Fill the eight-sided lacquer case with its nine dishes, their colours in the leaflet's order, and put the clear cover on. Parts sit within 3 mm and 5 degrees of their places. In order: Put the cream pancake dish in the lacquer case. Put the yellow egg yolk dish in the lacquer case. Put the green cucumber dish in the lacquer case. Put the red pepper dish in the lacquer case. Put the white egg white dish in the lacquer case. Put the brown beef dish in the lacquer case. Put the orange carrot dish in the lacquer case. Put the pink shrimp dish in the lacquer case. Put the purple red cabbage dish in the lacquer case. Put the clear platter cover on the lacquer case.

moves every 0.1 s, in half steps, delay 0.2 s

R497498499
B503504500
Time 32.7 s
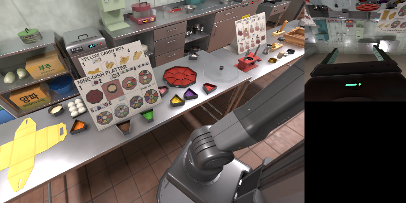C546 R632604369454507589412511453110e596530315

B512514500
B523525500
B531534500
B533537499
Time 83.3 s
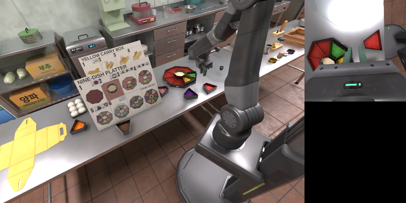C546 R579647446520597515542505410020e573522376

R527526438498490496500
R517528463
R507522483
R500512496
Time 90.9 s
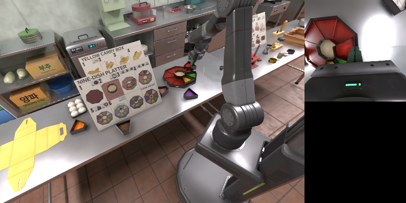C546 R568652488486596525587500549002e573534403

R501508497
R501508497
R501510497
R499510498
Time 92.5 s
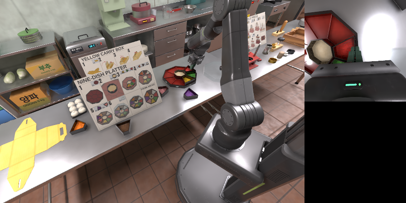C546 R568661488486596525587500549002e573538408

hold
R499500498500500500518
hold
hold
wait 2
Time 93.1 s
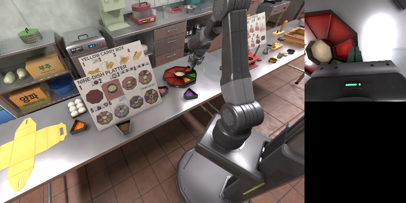C546 R568662488486596526587500549002e573539409

hold
hold
R501498497
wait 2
R501488497
R501474497
R501454502
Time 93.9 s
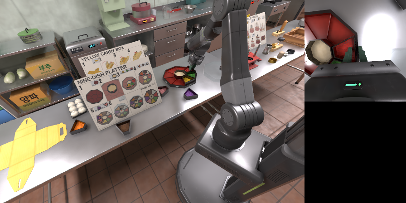C546 R568662488486596525587500549020e572539409

R504440509500496500500
R514440538502482499500
R524452566501468497500
R529470586502458495500
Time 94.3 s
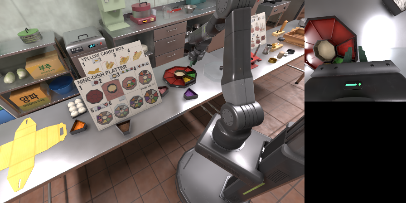C546 R568652490485596525586500551020e574536405

R531484590504452494500
R531494590504450498500
R530498588502448504500
R528504584500450509500
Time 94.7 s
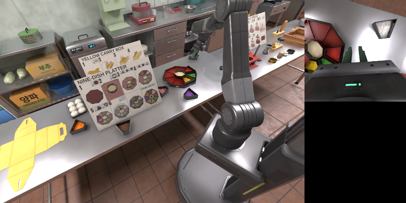C546 R575647509481596521565496576020e578542414

R526508581499456512500
R524518571500468509500
R518524556502480504500
R511524532
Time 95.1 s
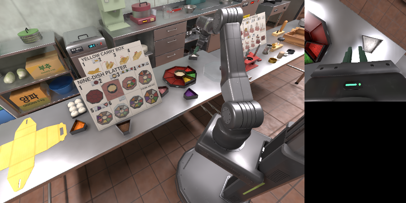C546 R581648527469594511536500593020e584560431

R504520513
R502510504
hold
hold
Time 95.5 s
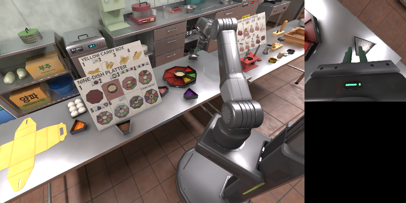C546 R583654534468594510530500595020e586573439

hold
R501506497
R499516498
R496524500
R491528500
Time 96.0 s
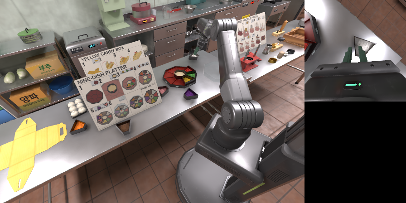C546 R583655534468594510530500595020e586573439

R491530500
R491526500
R493518499
R495510498
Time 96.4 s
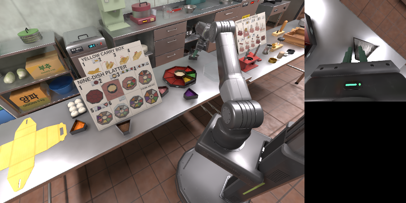C546 R581662535468594510530500595020e585576441

hold
hold
R501498497501500502480
hold
hold
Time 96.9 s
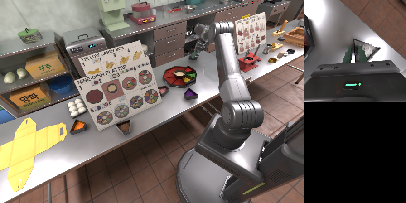C546 R580664535468594510530500595020e584578441

hold
hold
hold
hold
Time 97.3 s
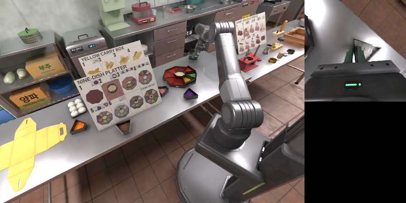C546 R580664535467594510530500595003e585578441

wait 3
R499486498
R499472498
R501446497
R496426493500504500500
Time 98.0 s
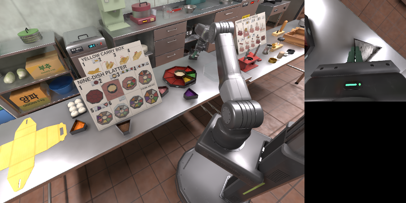C546 R580663535467594510530500595002e585577441

R475422472500520500500
R451436450500538500500
R439454439502552499500
R438474437499560498500
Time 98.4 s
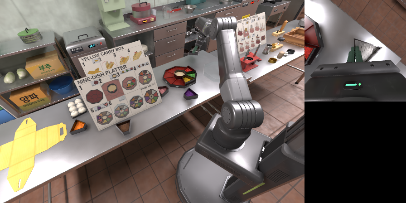C546 R578650533467594512536500593002e583568436

R438488437500562500500
R438494437500564500500
R437498435500564500500
R439500434500562500500
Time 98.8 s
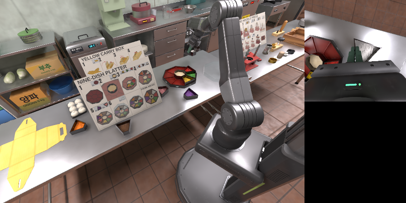C546 R565644520476594525571500570002e575549421

R443504439500558500500
R447508441501552502500
R449514447501538502500
R457518452500526500500
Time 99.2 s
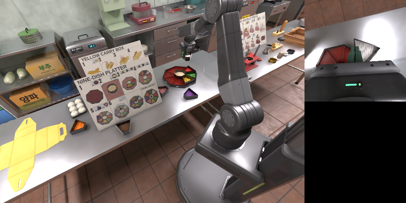C546 R552644507490594533595499531002e565540409

R470524466
R481524480
R493516490
R499506494
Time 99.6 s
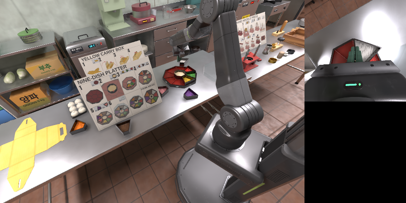C546 R543649497497594535599499511002e559538404

R501500497
R499498498500502500500
hold
R501498497
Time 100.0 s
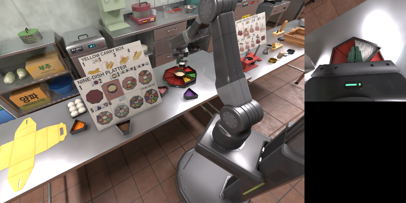C546 R542651496496594535599500511002e558539405

hold
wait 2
R501500497
R502502499
R503506501
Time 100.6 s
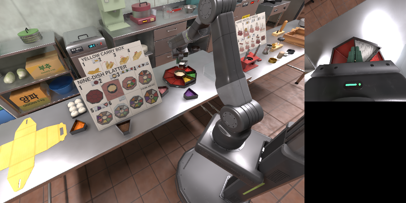C546 R542651496497594534599500510002e558539405

R502508499
R501510497
R500510496
R501508497
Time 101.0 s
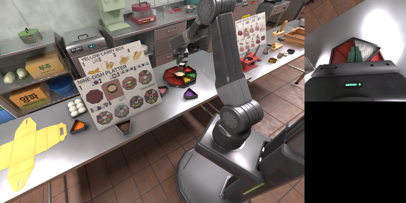C546 R542653497497594534599500510002e558540406

R501508497
R501510497
R499510498
R499508498
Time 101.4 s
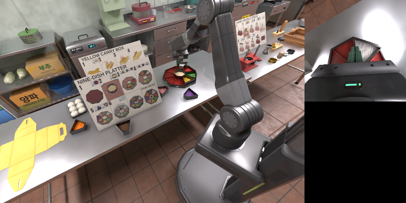C546 R542655497497594534599500510002e557541407

R499508498
R501508497
R501508497
R501508497
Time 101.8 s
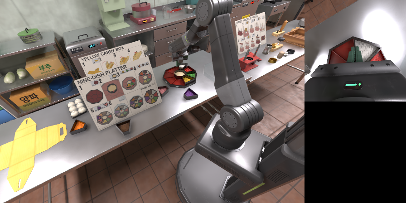C546 R542658497497594534599500510002e557542408

R501510497
R501510497
R501510497
R501506497
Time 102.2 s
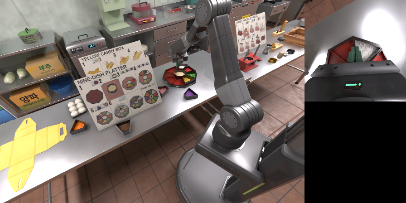C546 R542660497497594534599500510002e556543409

hold
hold
R499500498500500500518
hold
hold
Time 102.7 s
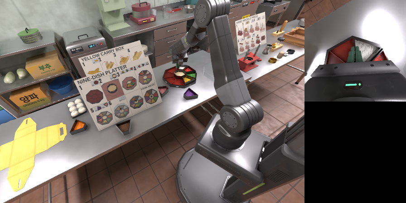C546 R542662497497594535599500510002e556544410

hold
R501498497
hold
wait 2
R501488497
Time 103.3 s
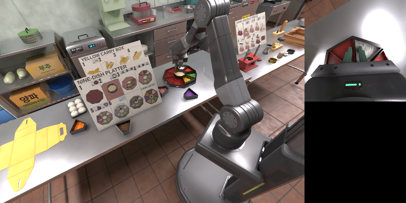C546 R542662497497594534599500510020e556544410

R500474496
R504456485
R507448468
R510454433500498500500
R511466399500496500500
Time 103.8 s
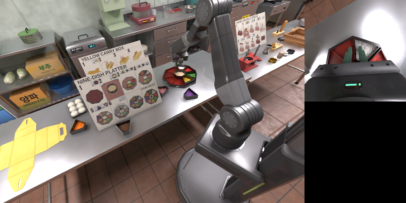C546 R542657496497594535599500510020e557541407

R506476379500494500500
R496482373498490501500
R487488373496486502500
R482490373496486502500
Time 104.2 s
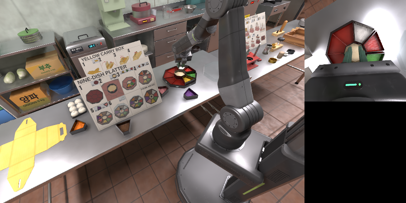C546 R544650477496594535599500513020e561530392

R475492372495484503500
R469494373493482504500
R462496376493482504500
R455498377491482504500
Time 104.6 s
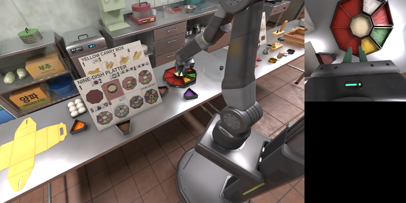C546 R540647450491594532597501523020e565522374

R450498380492482506500
R444498381492482506500
R437498384494482505500
R432500388494482505500
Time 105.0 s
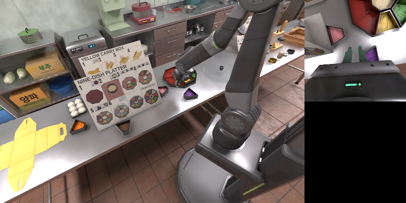C546 R531647424484595526593506536020e569518359

R427500391495484504500
R422500396496484502500
R416500401500484500500
R410502406504484498500
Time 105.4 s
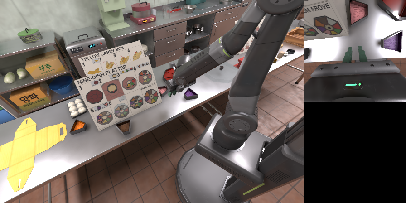C546 R518646400479595521588509547020e572517350

R405504411505484497500
R401504417507484496500
R396504424510484497500
R392504430508486498500
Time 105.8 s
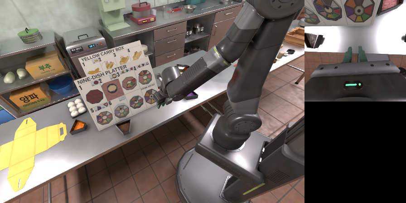C546 R500647380478595521582506556020e564518346

R387506437506488499500
R383508444504490500500
R384512454
R389514463498496501500
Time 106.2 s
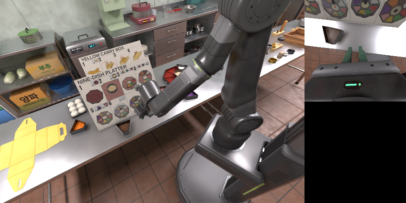C546 R477648365478594526576500565020e548523341

R404516476498496501500
R423516489
R451516500
R473512504
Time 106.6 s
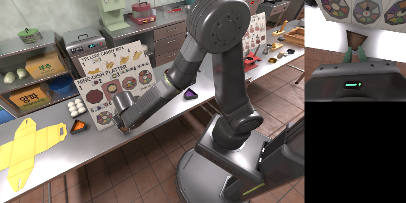C546 R453651356477594525574500567020e531531336

R490506503
hold
hold
hold
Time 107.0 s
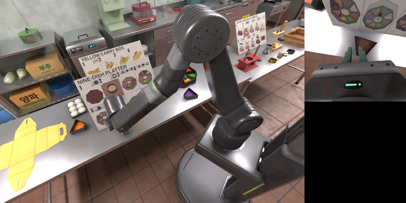C546 R446654356477594525574500568020e525535336

hold
hold
R504498503
hold
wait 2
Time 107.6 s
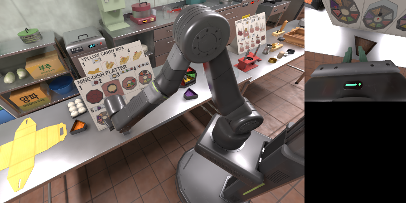C546 R446654356477594525574500568020e525535336

R504506503500498500500
R504514507500496500500
R500524509
R495530509
R495532509
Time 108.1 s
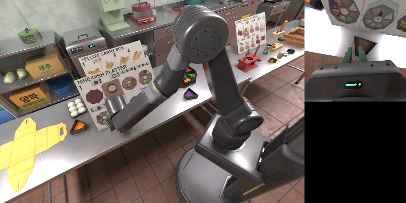C546 R446656357477594525573500569020e524535336

R495526509
R496518506
R497512504
R501504502
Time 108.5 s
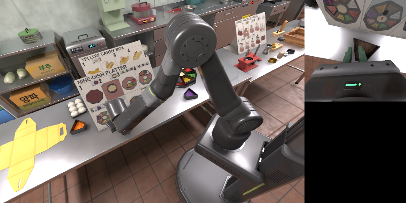C546 R445662359477594525572500569020e520539337

hold
hold
R503498501500500500480
hold
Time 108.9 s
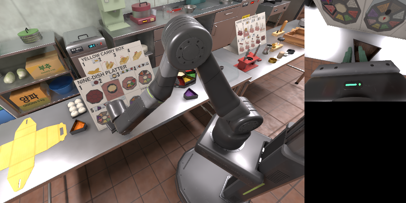C546 R444664359477594525572500569020e518540337

hold
R502498499
hold
hold
hold
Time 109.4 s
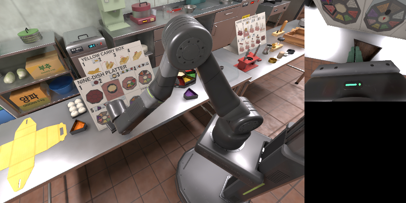C546 R444664359477594525572500569002e518540337

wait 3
R503488501
R503472501
R503448501
R511430499
R547426501
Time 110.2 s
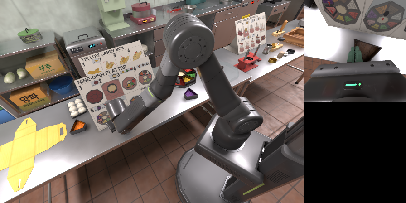C546 R444661359477594525572500569002e520539337

R588434508
R613448522500498500500
R622464536
R622476549500498500500
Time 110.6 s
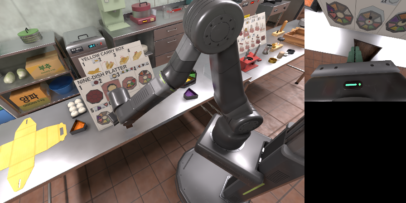C546 R454647360476594525572500569002e534529338

R620482559500496500500
R614486569
R608488576502498499500
R602492586502496499500
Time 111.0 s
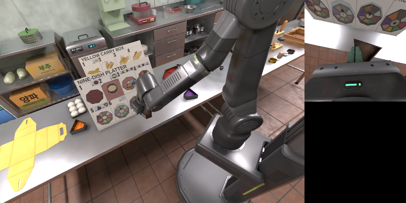C546 R479641370475594524571501571002e556520343

R597494593
R589496599501498497500
R582496604501498497500
R574498611502496499500
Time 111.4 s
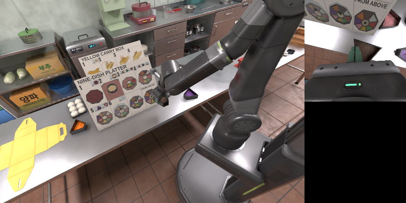C546 R501639388474594523569501573002e572517347

R566500617
R560502622504498498500
R553502626501498497500
R544504627501496497500
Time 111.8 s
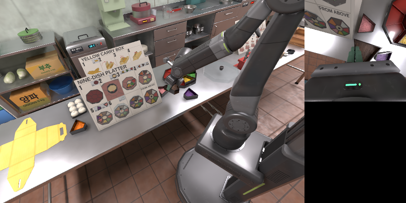C546 R518639410474594522567501575002e575517350

R536506632
R527508634502498499500
R520510633502496499500
R513512632
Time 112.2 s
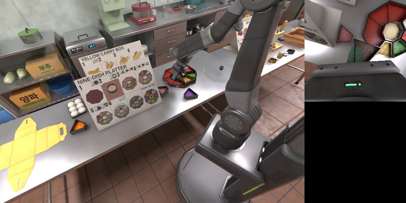C546 R527640437474594522565501576002e569519364

R506514631502498499500
R499518621
R493522608
R488524588
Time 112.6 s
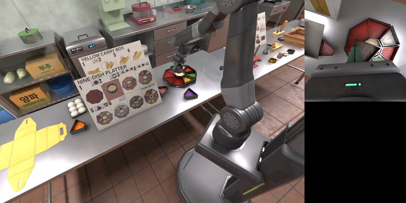C546 R530643465474594521563500578002e564526385

R487524569
R488522544
R492518524
R495512512
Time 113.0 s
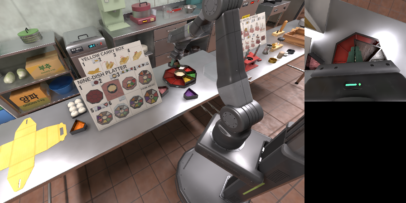C546 R528648485474594521563500578002e559536400

R497504504
hold
hold
hold
